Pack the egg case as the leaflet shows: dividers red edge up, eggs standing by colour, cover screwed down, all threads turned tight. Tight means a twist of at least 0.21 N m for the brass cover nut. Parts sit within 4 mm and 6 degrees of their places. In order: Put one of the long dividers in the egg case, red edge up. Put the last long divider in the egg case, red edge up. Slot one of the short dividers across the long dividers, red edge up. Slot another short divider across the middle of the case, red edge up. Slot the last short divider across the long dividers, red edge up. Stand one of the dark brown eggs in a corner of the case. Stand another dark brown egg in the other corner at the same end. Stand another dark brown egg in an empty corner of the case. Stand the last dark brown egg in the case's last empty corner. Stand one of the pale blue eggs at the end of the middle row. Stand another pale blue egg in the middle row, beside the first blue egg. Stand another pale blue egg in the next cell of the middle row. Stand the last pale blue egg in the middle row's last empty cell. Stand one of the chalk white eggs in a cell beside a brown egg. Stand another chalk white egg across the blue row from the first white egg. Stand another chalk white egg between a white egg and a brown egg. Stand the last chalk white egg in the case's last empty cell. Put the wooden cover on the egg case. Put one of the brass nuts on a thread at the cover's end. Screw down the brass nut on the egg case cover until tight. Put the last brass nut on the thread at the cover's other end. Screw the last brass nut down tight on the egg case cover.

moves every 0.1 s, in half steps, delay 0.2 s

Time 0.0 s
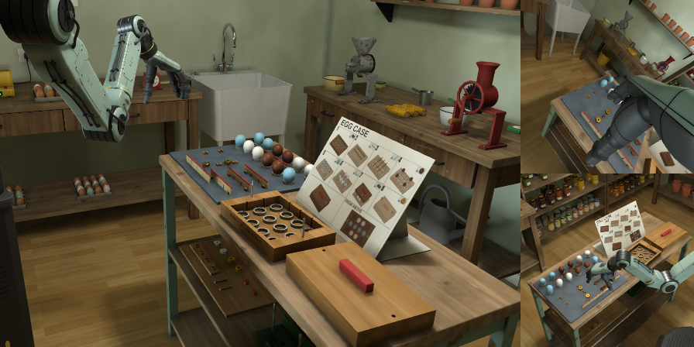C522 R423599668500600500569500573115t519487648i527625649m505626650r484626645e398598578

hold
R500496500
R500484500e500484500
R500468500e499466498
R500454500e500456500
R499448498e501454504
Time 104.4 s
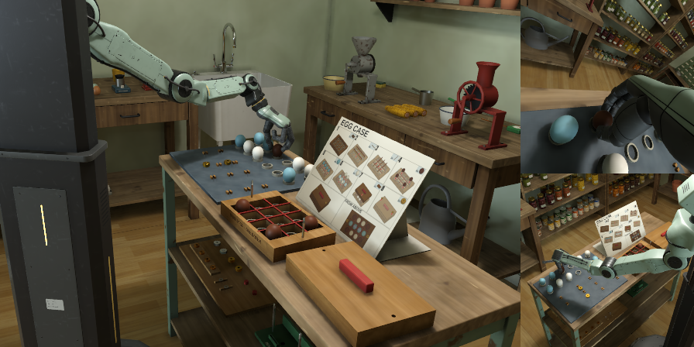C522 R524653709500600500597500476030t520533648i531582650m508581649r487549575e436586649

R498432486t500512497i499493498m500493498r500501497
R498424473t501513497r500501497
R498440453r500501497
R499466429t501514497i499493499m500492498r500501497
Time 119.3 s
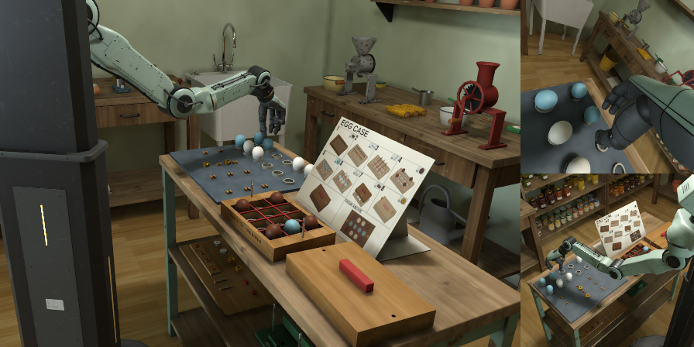C522 R515642725500600499555501583046t519523648i531588650m508589650r487549579e439592639

R503510503
hold
hold
R499502498
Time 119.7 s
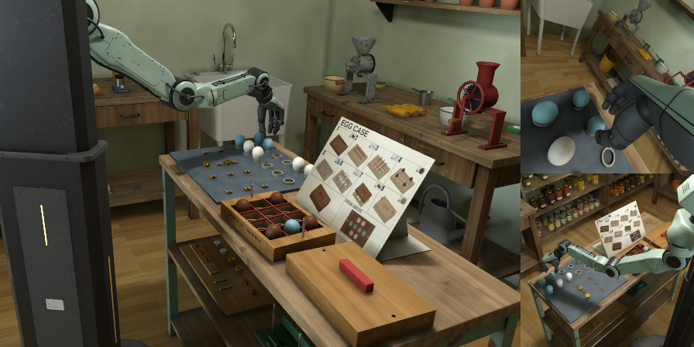C522 R515645727500600500556500583046t519523648i531588650m508589650r487549579e439590641

hold
Rm500499500
R500512500t500503500i500497500m500497500
R500528500i500499500m500498499
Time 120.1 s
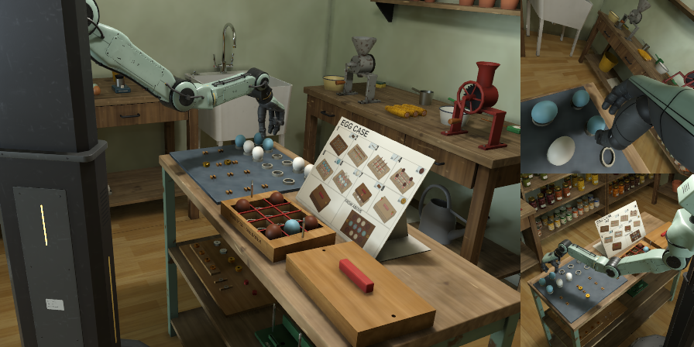C522 R515645727500600500556500583046t519523648i531588650m508589650r487549579e439590641

R500534500t500499500i500501500m500499500
R500532500t500501500i500499500m500499500
R500522500i499500500m499500500
R500512500t501506500i499497500m500498500r500500499
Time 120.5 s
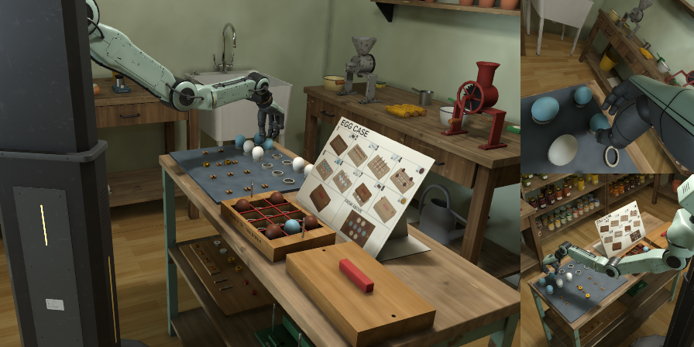C522 R515651727500600500556500583043t519525648i531588650m508586650r487549579e439590641

Rt500501500i500499500r500500501
Ri500501500m501500500
R500500500t500505499i500498500m500497499r500500499
Rt500501500i500499500m500499500r500499500
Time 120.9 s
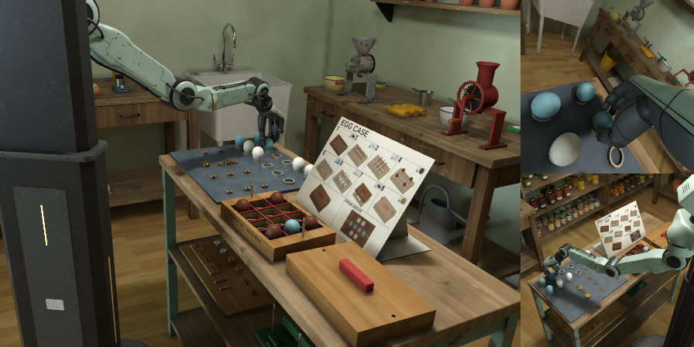C522 R515653727500600500556500583039t520527648i530586650m508585650r487549580e439590641

Ri501500500r500500499
Rt500504500i500498500m500497500r500500499
Rt501510498i500495499m499494498r500500496
Rt501514497i499493499m499493498
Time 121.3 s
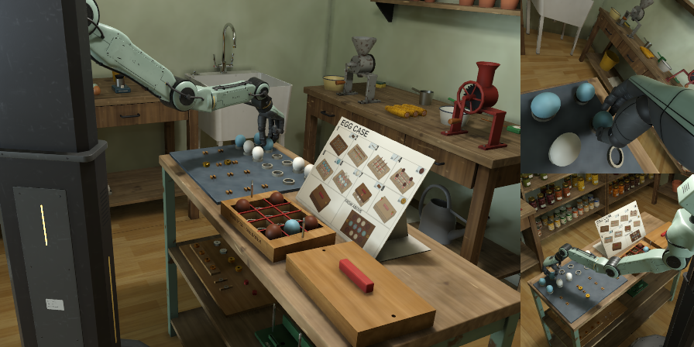C522 R515653727500600500556500583036t520530648i531585650m508583649r487548579e439590641

Rt501511497r500500496
R499482498t500511497i499495499m500492498r500500497
R499458498t500508499i500497500m500493499r500500497
R499434490t499506499m500494499r500501497
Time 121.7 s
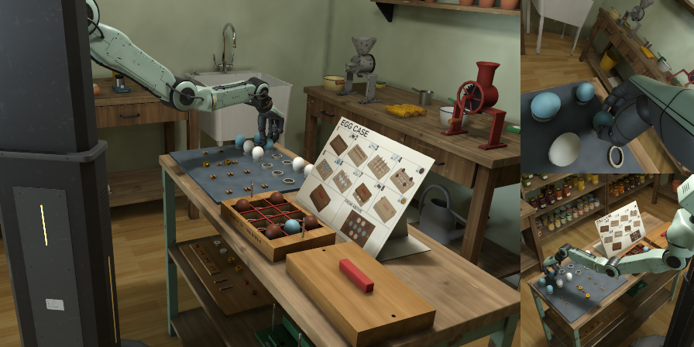C522 R515652727500600500556500583030t520533647i530582649m508582649r487548574e439590641

R501418477r500501497
R503430455500508500500t500508498m500494498r500501497
R502458432498518501500t500510498i499497499r500501497
R502484411499522503500t500512497i499496499m500493497
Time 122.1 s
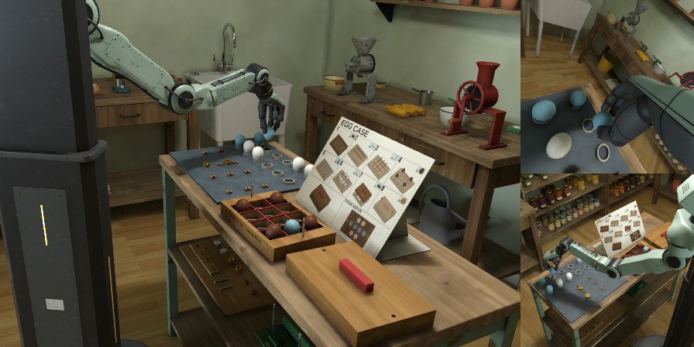C522 R515637722501600501558499582030t520533648i531581650m508582650r487549570e438594637

R504496400499522503500r500501498
R503502396498522501500t500513497i500494499m500491497r500502499
R505500394498524501500
R503500394499524503500
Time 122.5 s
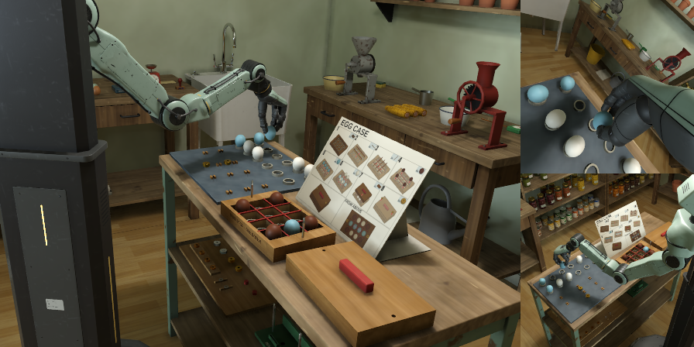C522 R516635701501600501571499571029t520533648i530581649m508582650r487551568e433605626

R503502394499522503500
R505502394498522501500
R505500394498524501500
R505500394498524501500
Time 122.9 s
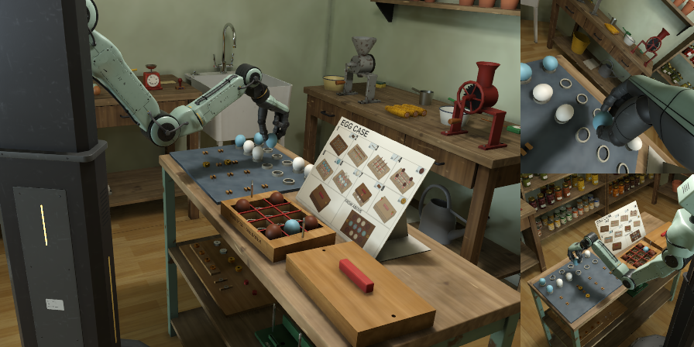C522 R516635677501600501582499557029t520533648i531580650m508581650r487552568e427613615

R505502394498522501500
R505502394499522503500
R505502394499524503500
R504500392498524501500
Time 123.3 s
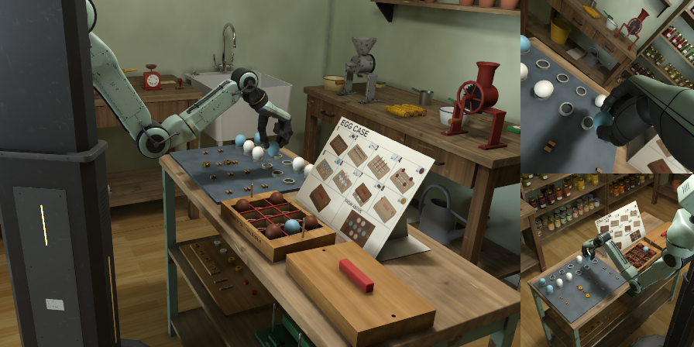C522 R517635654500600501591499542029t520533648i531580650m508581650r487552568e423618605

R502500393498522501500
R503500394498522501500
R505500396498524501500
R505502396498524501500
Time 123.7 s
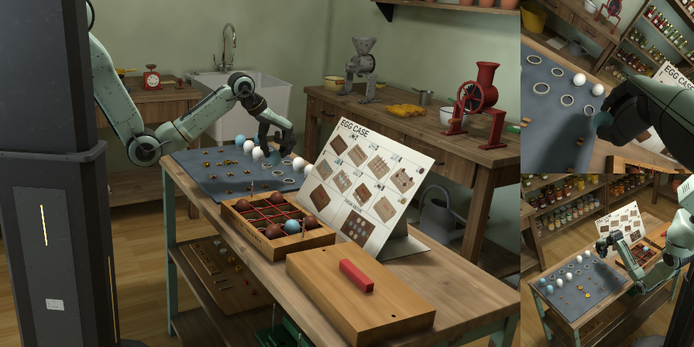C522 R518634630501600501597499526029t520533648i531580650m508581650r487552568e419621597

R505500394498522501500
R503500394498522501500t499512497i499497499m500492498
R503500394498524501500t499513497i499496499
R503500396498524501500t500514497
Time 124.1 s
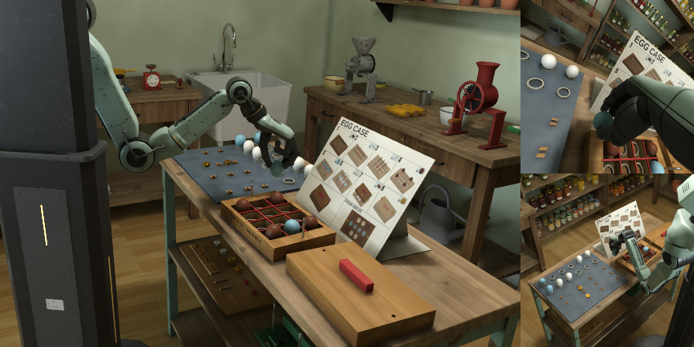C522 R519635607501600501600499508029t520533648i531580650m508581650r487552568e416623590

R505500396498522501500t500512497i499496499
R505500394498522501500t500513497m500491497
R503500394498522501500i499495499
R504500398498524501500
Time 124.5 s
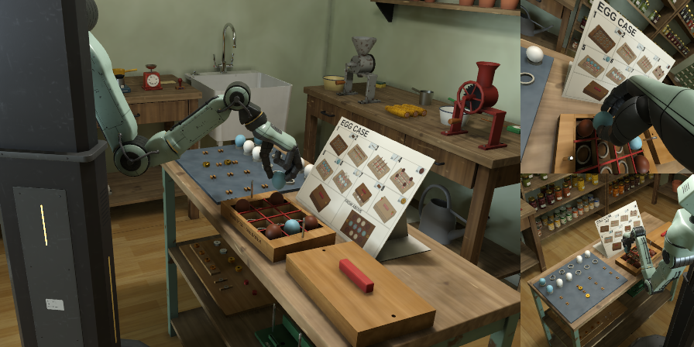C522 R520635580500600501599500488029t519533648i530580649m508582650r487552568e416623584

R503500403498524501500
R503514424498518501500
R502536453497510499500
R499542477
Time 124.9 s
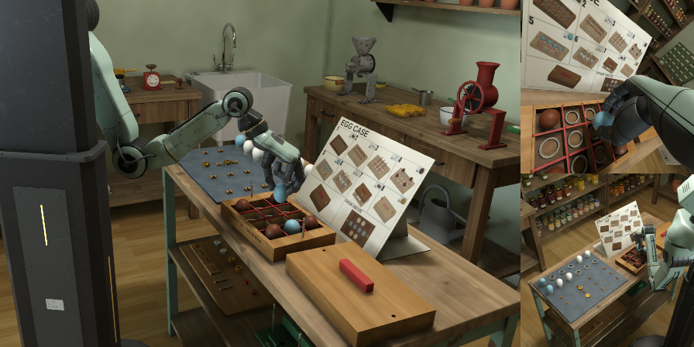C522 R520636563500600501597501475029t519533648i530580650m508581650r487552568e417622579

R498536494
R500522500500500500500t501513497i499496499
Rt500509498i499498499m500493497
R500502500
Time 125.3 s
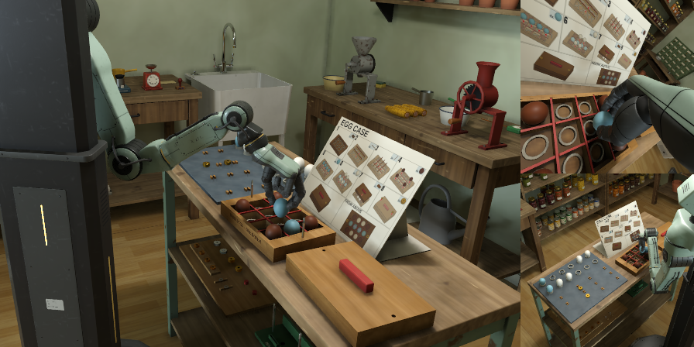C522 R520644560500600500596500473029t519533648i530580650m508581650r487552568e414623579

hold
Rm500493498
R499512503
R499528504
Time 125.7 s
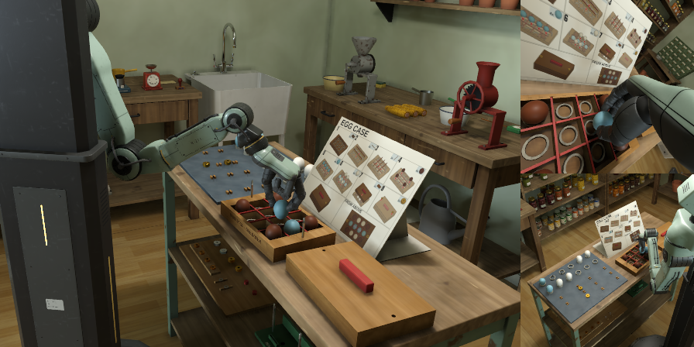C522 R520644560500600500596500473030t519532648i530581649m508581650r487552568e414623579

R501536502
R500532500t500508498m500494498
R500524500t500504499i500499500m500497499
R500514500t500499500i500501500m500501500
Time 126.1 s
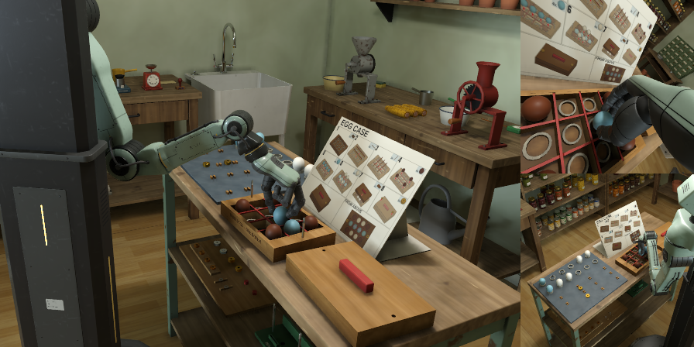C522 R520651560500600500596500473030t519532648i530581649m508582650r487552568e411624579

R498506501
Ri500501500m500501500
R500502500t500499500i500501500m500501500
Rt500498500i500502500m500502500
